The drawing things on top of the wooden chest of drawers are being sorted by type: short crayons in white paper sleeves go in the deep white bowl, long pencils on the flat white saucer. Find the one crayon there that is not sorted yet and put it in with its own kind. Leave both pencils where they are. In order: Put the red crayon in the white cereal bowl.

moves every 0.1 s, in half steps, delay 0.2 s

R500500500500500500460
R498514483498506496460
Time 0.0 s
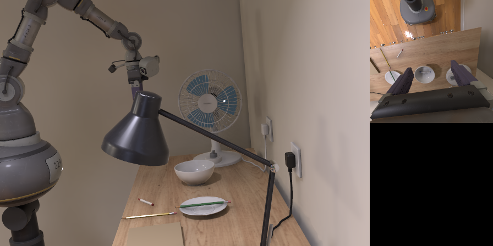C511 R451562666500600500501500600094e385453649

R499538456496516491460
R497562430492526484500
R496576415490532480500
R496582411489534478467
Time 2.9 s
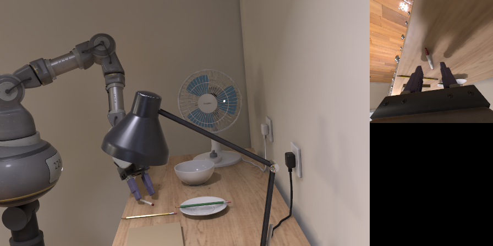C511 R454634606533584457579500561044e424509667

hold
R500500500500500500460
R500500500500500500460
R500500500500500500460
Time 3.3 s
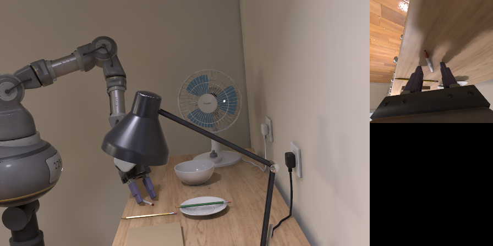C511 R454635606533584457579500562044e425510666

R500500500499500498464
hold
hold
hold
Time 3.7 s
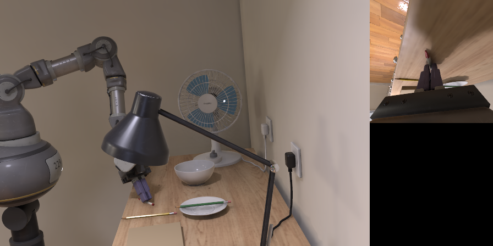C511 R454635606534584457579500562007e425510667

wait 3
R503472501500496500500
R508444507500488500500
R520418517500478500500
R532412529499468498500
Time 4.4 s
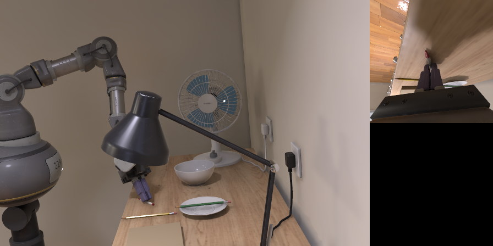C511 R455631606535584458577500564007e424505666

R548416543499462498500
R559426556498460496500
R569440564498460496500
R576452569500460496500
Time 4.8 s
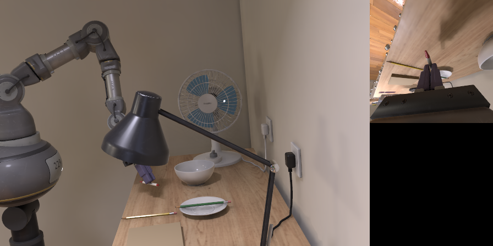C511 R462617612543583465563500578007e418490665

R580466572501460497500
R581476574501460497500
R583488578500460496500
R580496577500460496500
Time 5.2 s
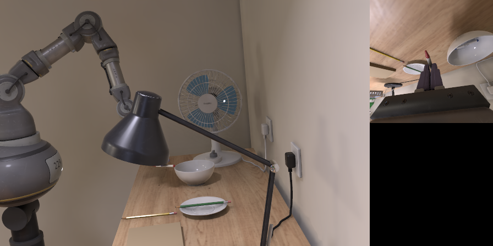C511 R478608626553582478538500593007e415485663

R568506567500464496500
R554508551501472497500
R531508532501484497500
hold
